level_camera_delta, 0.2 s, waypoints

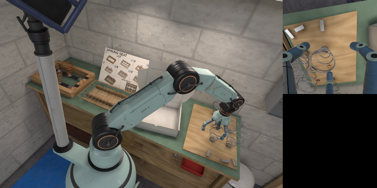R 484 777 580, 0 100 -1, -45 1 89, 105, tips 0 -61 147, 53 30 147, -52 30 147. Base. Camera 1715, 5 67 74, 100 -7 0

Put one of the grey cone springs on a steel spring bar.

R501500500500500500501t500500500i500500500m500500500
